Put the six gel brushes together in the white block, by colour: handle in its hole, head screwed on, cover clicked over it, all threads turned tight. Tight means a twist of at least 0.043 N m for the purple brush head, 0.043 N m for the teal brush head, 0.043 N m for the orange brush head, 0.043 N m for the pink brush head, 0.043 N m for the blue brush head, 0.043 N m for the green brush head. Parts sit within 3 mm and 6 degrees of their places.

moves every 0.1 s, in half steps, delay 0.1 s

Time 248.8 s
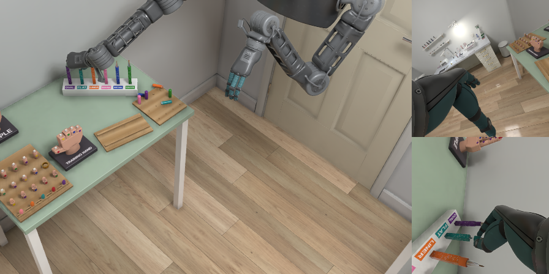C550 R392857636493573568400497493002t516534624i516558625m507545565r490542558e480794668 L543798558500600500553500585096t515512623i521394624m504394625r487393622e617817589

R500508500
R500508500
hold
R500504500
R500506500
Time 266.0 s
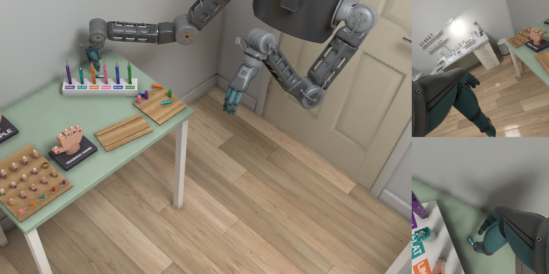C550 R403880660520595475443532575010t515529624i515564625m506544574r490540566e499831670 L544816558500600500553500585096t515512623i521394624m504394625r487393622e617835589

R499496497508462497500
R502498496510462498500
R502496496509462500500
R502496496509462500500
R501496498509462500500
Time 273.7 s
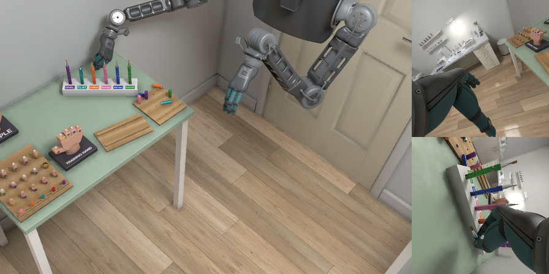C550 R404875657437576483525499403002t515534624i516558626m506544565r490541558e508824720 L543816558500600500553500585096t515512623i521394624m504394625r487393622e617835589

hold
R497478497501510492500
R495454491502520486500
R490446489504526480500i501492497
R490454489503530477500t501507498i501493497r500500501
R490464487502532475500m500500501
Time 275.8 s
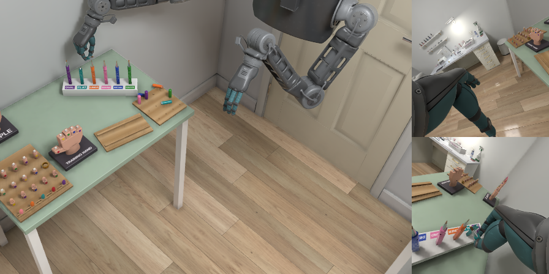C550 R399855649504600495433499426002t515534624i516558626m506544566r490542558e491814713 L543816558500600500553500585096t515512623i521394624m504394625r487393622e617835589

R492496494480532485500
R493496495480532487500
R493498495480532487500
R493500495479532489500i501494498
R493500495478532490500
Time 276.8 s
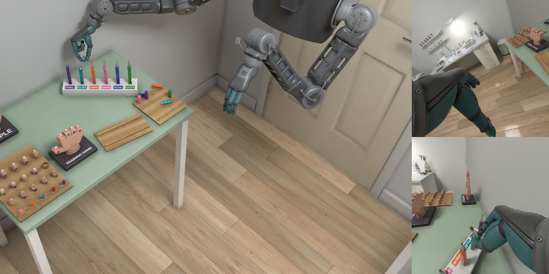C550 R396854644511587453403499475002t515534624i516558626m506544566r490542558e497824707 L543816558500600500553500585096t515512623i521394624m504394625r487393622e617835589

R496502494475534498500e532528488
R498502495477534498500
R499504493476532500500
R499504493475532502500
R499506493475532502500
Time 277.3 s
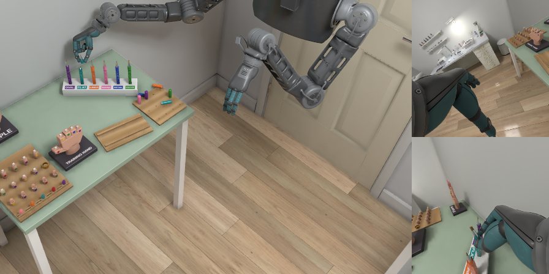C550 R394854642496575434400499505002t515534624i516558626m506544566r490542558e506832703 L543816558500600500553500585096t515512623i521394624m504394625r487393622e617835589

R500506491476532505500
R500506491477532507500
R500508491480530506500
R500512496485520504500
R499514497i501494499
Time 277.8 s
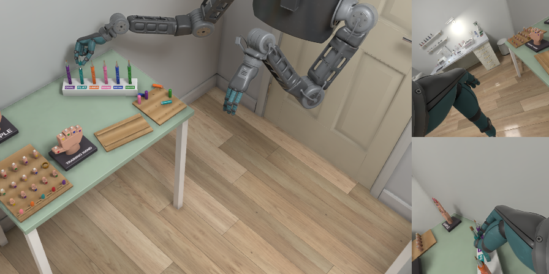C550 R393855640473559424406500533002t515534624i516558626m506544566r490542558e517840692 L544816558500600500553500585096t515512623i521394624m504394625r487393622e617835589

hold
hold
hold
R500502500504500500500
R499504502506500501500
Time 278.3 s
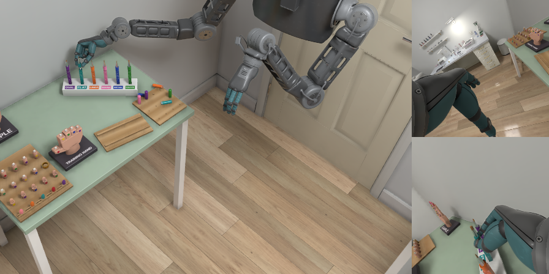C550 R393857639470556423407500536002t515535624i516559626m506544566r490542558e518841690 L543816558500600500553500585096t515512623i521394624m504394625r487393622e617835589

R499508502
R500512500502500501500
R502510501
R500508500
R500506500
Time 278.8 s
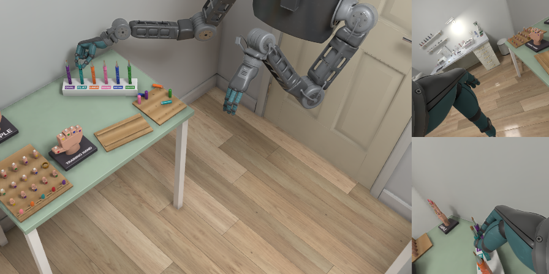C550 R393859640470558425407498536002t515535624i516559626m506544566r490542558e519841690 L543816558500600500553500585096t515512623i521394624m504394625r487393622e617835589

R500504500
R500504500
R500504500
hold
hold
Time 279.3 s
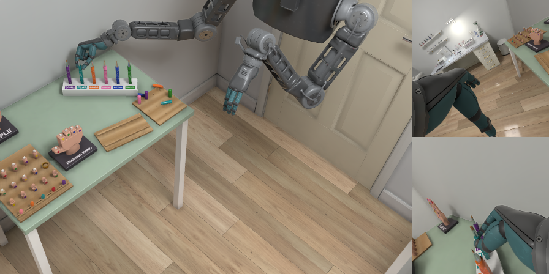C550 R393860640470558425407498536002t515535624i516559626m506544566r490542558e519841690 L543816558500600500553500585096t515512623i521394624m504394625r487393622e617835589

R500500500500502500500t501504499i501495499
Rt500501500i500499500
R500498500t500499500i500501500
R500496500t500497500i500503500
R499486502500498500500t500495500i499506499
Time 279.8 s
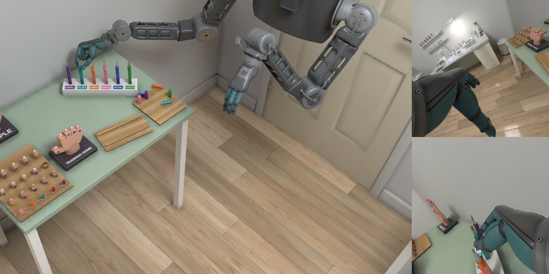C550 R393860640469558425407498537003t515534624i516560627m506544566r490542558e519842689 L543816558500600500553500585096t515512623i521394624m504394625r487393622e617835589

R500474500t500493500i499507499m500499503r500499504
R499460502t500497500i499504499m500499505r500499505
R498452499m500500504r500499506
R498454499i500499500m500501504r500499504
R500462500m500500502
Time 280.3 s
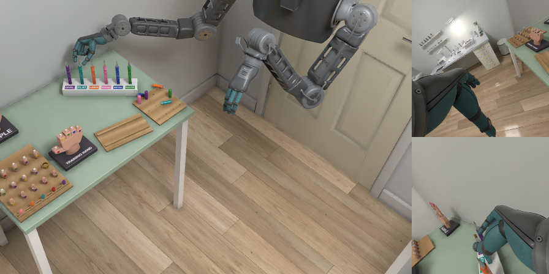C550 R393852640470558425407498536011t515528624i515566625m507543570r490541563e518841690 L543816558500600500553500585096t515512623i521394624m504394625r487393622e617835589

R500480500m500500502r500500502
R500492500m500500502
hold
Rm500500502
hold
Rt500496501i500506501m499500505
Rt499484502i500519502m499503521
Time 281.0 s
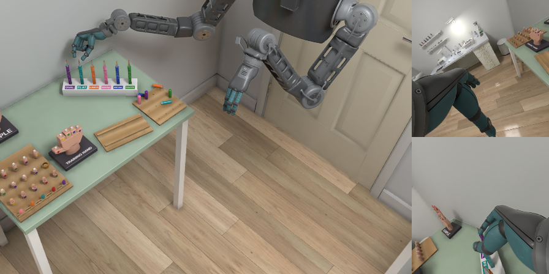C550 R393847640470558425407498536011t515529624i515565626m507543574r490540566e517841690 L543816558500600500553500585096t515512623i521394624m504394625r487393622e617835589

Rt500470501i502530501m498523542
Rt500465498i506532498m499554545
Rt501473496i506523496m499554529
Rt500485497i507512497m502542510
Rm502519501
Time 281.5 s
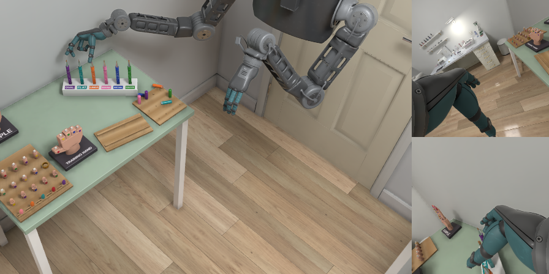C550 R393847640470558425407498536086t515493624i520601626m504587625r490540566e517841690 L543816558500600500553500585096t515512623i521394624m504394625r487393622e617835589

Ri502501500m502508500
hold
R500498500503500499500t500505501i500495501m500495499
R499494497511494494500t500512501i500488501m500488499
R497488497522488490500t500516501i500487501m500488500
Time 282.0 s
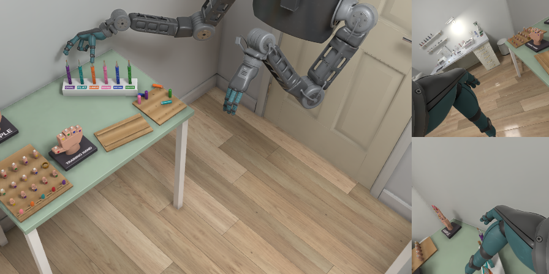C550 R393847640470559425407498536096t515488623i524605625m507605625r490540566e517841690 L543816558500600500553500585096t515512623i521394624m504394625r487393622e617835589

R495486498529484489500t500514500i500488500m500487500
R495488496530482487500t500512500i500489500m500487501
R498492495530482487500t500514500i500489500m500488500
R498494495531482490500t500514500i500489500m500488500
R496496494531484490500t500512500i500489500m500488500
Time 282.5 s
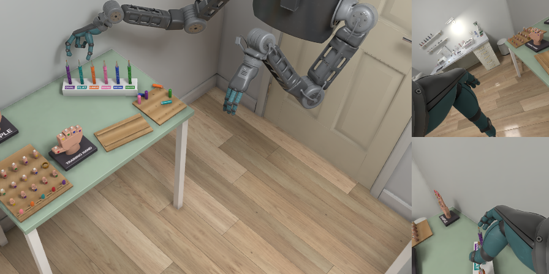C550 R393845639486577438403501523060t515510624i524585626m506584626r490540566e506835694 L543816558500600500553500585096t515512623i521394624m504394625r487393622e617835589

R496496494531484490500t500510500i500488500m500488500
R498496495533484490500t500509500i500488500m500488500
R498496495532484492500t500509500m500495500
R498498495532484492500t500502500i500494500m500495500
R497498492532486492500t500503500i500496500m500496500
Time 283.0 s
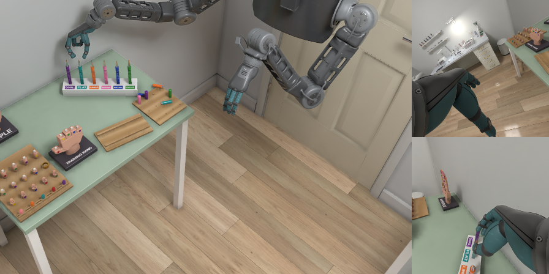C550 R393845639500592462401504510026t515526624i524567626m506567625r490540566e495826696 L543816558500600500553500585096t515512623i521394624m504394625r487393622e617835589

R497500492532486492500i500498499m500498499
R499502493533486495500t501507499i500496499m500497499r500500498
R501504494533486495500t500502500i500498500r500500499
R501506494530486496500t500505499i500497500m500496500r500500499e471470492
R498504495519490497500t500501500i500501500m500500501r500500501
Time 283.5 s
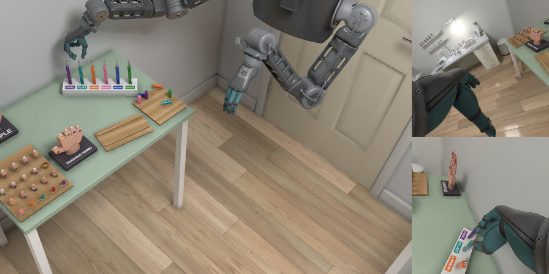C550 R393846638509599491400509499016t515532624i524562625m506563625r490540565e486818693 L543816558500600500553500585096t515512623i521394624m504394625r487393622e617835589

Rt500499500
hold
R502500501
R500502500
R500516500
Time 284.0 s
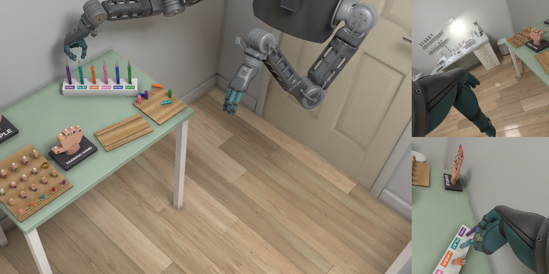C550 R393846638510599499401510495017t515531624i524563625m506563625r490540566e484816693 L543816558500600500553500585096t515512623i521394624m504394625r487393622e617835589

R500532500
R502542501
R502542501502502501500
R500538500
R500532500
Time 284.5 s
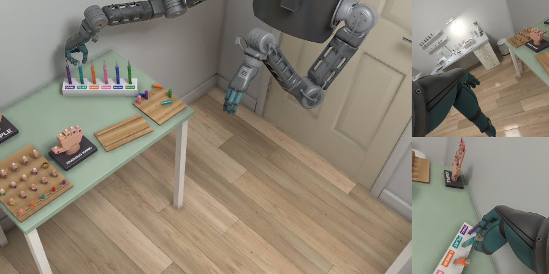C550 R393854638510599500401510496018t515531624i524563625m506563625r490540566e485818693 L543816558500600500553500585096t515512623i521394624m504394625r487393622e617835589

R500522500
R500514500
R500506500
hold
hold
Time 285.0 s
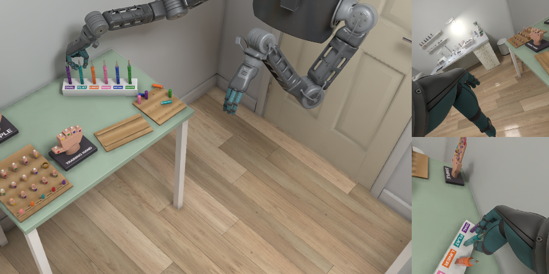C550 R393859638510599500401510496018t515531624i524563625m506563625r490540566e486819692 L543816558500600500553500585096t515512623i521394624m504394625r487393622e617835589

R500500500498502499500t500504501i500496501m500495500
R498502499498504499500
R498502499500506500500t500505500i500495500m500494500
R500500500500514500500m500498499
R500500500500548500500t500508498i499495499m500496499r500500499
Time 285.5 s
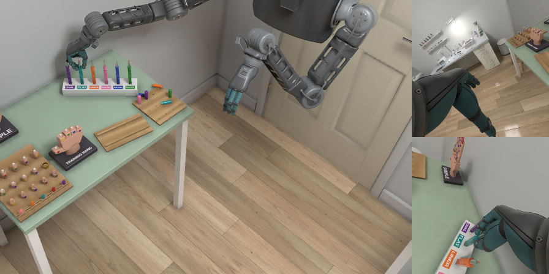C550 R393859638510599499401510500009t515534625i524559626m506558626r490540566e486819691 L543816558500600500553500585096t515512623i521394624m504394625r487393622e617835589

R500500500500582500500t501511497i499494498m500495498r500500497
R501500498500600500500t501512496i499493498
R500498500502604501500t502512496m499494497r500500497
R499498502502604501500m499495498r500500497
R500498500502604501500t503511497i498493498
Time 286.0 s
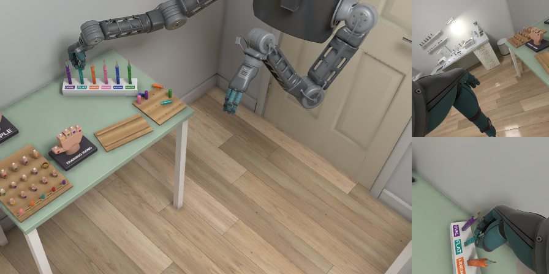C550 R393860638507599492427511568005t514537624i524558626m506556625r490540563e485819677 L544816558500600500553500585096t515512623i521394624m504394625r487393622e617835589

R500498500500596500500r500500497
R500498500500588500500
R502498501503566499500t503509497r500501497
R503498499503534499500t503507498i499495498m500497499
R500500500t503505498m500498499
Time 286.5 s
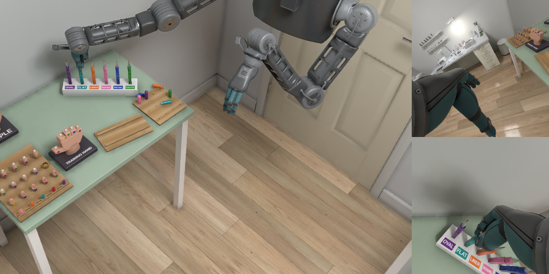C550 R392860638501599489492511599005t514537624i524558626m506555625r490541558e479805656 L543816558500600500553500585096t515512623i521394624m504394625r487393622e617835589

Rt503504499i499496498m500499499r500501500
Rt502503499i499496499r500500501
Rt502507498i499495498m500498499r500500502
R500500500500498500500t501504499i500497499m500499500r500500501
R500500500500494500500t500501500i500499500m500499500r500500499
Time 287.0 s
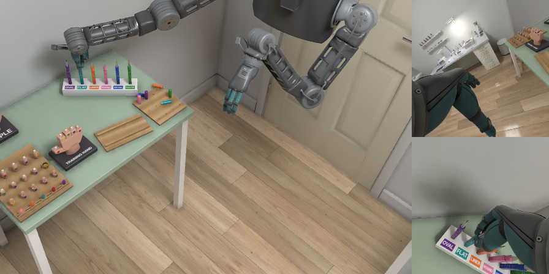C550 R392860638500599489493511599006t515536624i524558626m506556625r490542559e478802654 L543816558500600500553500585096t515512623i521394624m504394625r487393622e617835589

R500500500500474500500t500498500i500502500m500502500
R500500500500442500500t500496500i499504500m500504500
R502500501500418500500t500496500e528572580
R502500501500402500500m500503500
R498500499498394499500m500503500r500499503
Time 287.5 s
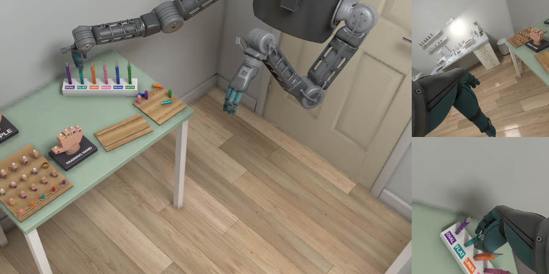C550 R393859638505599490451511587013t514532624i523562626m506559625r490542558e482813664 L544816558500600501553500585096t515512623i521394624m504394625r487393622e617835589

R498500499498390499500r500499506
R500500500498390499500
R500500500500390500500r500500505
R498500499498390499500t501500500r500500503
R498498499497390501500
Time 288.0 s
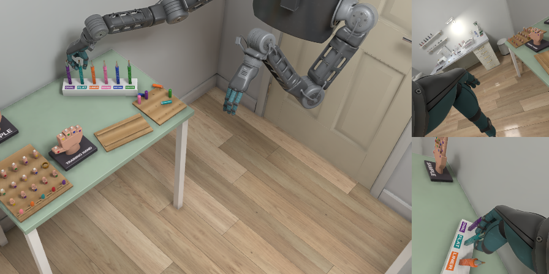C550 R393860638511599500401511507016t514531624i523562626m506562625r490541564e487820687 L544816558500600501553500585096t515512623i521394624m504394625r487393622e617835589

R497498501497392501500
R497498501498394499500r500500501
R496498498498394499500e468458508
R496498498498396499500
R499500502498402499500
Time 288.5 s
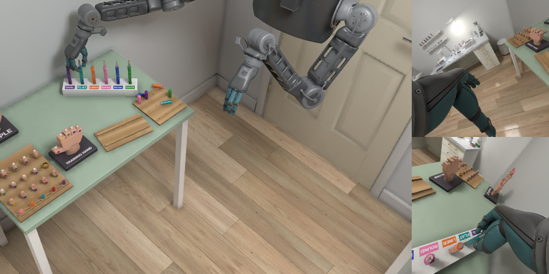C550 R393859638506599508438510423016t515531624i523562626m506562625r490540566e483813697 L543816558500600500553500585096t515512623i521394624m504394625r487393622e617835589

R500498500498432499500
R501498498499470502500
hold
R502502501500500500500
hold
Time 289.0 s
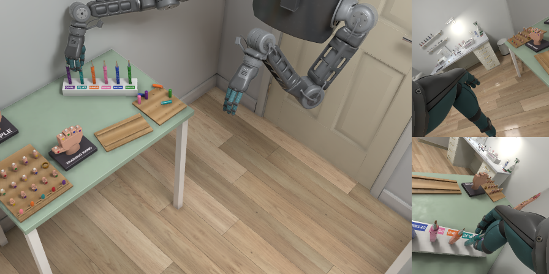C550 R393859638502600509472509404016t515531624i523562626m506562625r490540566e478808691 L544816558500600500553500585096t515512623i521394624m504394625r487393622e617835589

Rt500504500i500496500m501497500
Rt500505500i500494500m501496500
R500502500500502500500t500505500m500496500
R498502499500506500500t500503499i500498499m500499500
R498502499500512500500t500507498i500497499m499498499r500500498
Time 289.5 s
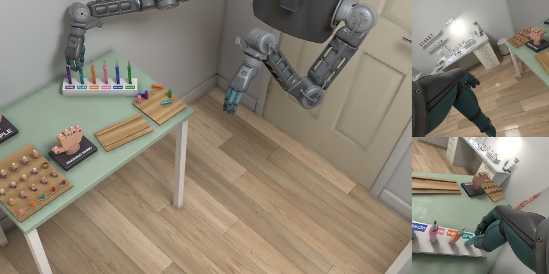C550 R393859638503600509471509405009t515535625i524558626m506559625r490540566e478808691 L543816558500600500553500585096t515512623i521394624m504394625r487393622e617835589

R500502500501540498500t501511496i499496498m500496498r500500497e520524515
R502502501501576498500i499495498e537550514
R502502501500598500500t502510497i499494498m500494498r500500497e547560507
R500500500500604500500r500500497
R497500501500606500500
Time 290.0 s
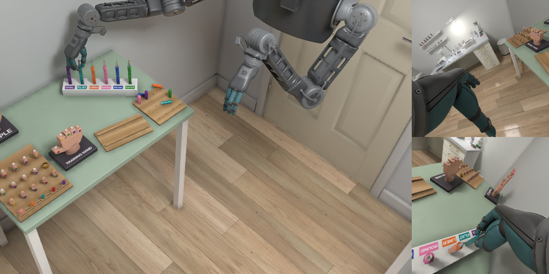C550 R393859638508599506425510434006t515537624i524557625m506558625r490541563e484816693 L544816558500600500553500585096t515512623i521394624m504394625r487393622e617835589

R497500501502608501500t501510497r500500497
R500500500502610501500
R500500500500610500500
R500500500500610500500r500501497
R499500502502610501500
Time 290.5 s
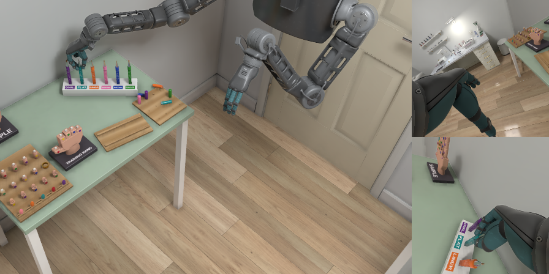C550 R393860638510599496404511524006t515537624i524557625m506558625r490541559e488822685 L543816558500600500553500585096t515512623i521394624m504394625r487393622e617835589

R500500500502610501500
R500500500500610500500r500501499
R502500501501604498500
R502500501503592499500
R502500501503580499500
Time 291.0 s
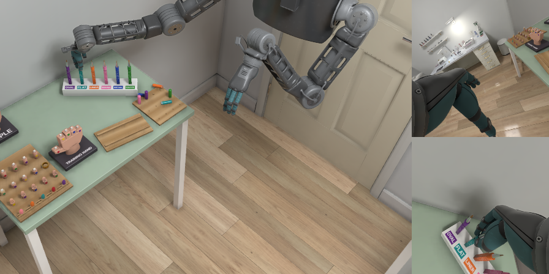C550 R392860638503599489464512593006t515537624i524557625m506558625r490542556e483815662 L543816558500600500553500585096t515512623i521394624m504394625r487393622e617835589

R502500501500552500500
R500500500500522500500
hold
hold
R501498498500496500500t501508498i499496499m500496498r500501500
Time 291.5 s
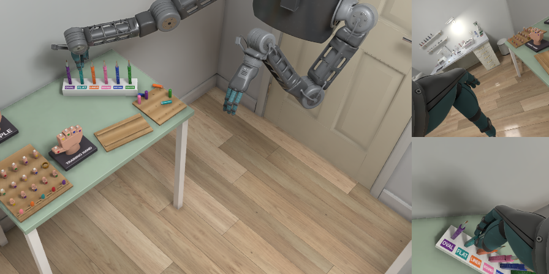C550 R392860638500599489494511599006t515537624i524557625m506558625r490542556e478803653 L544816558500600500553500585096t515512623i521394624m504394625r487393622e617835589

R500498500500488500500t501503499i500499499m500498499
R500500500500458500500t500499500i500501500m500501500r500499500
R500502500500428500500t500497500i500503500m500503500r500499500
R502502501500408500500t500497500i500503500m500504500
R500500500500398500500
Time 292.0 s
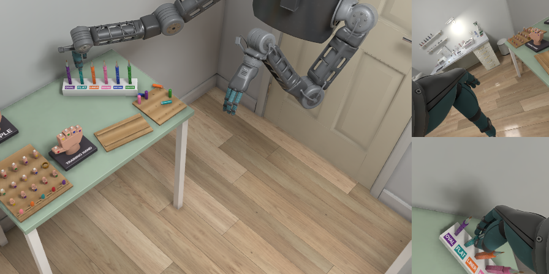C550 R393860638504599490459511591010t515534624i524559625m506560625r490542556e482812659 L543816558500600500553500585096t515512623i521394624m504394625r487393622e617835589

R498498499500392500500t500499500e525544596
R498500499500390500500t500499500i500501500r500499503
R500500500498388499500r500499505
R500500500498390499500i500501500r500499507
R498498499498390499500r500499506
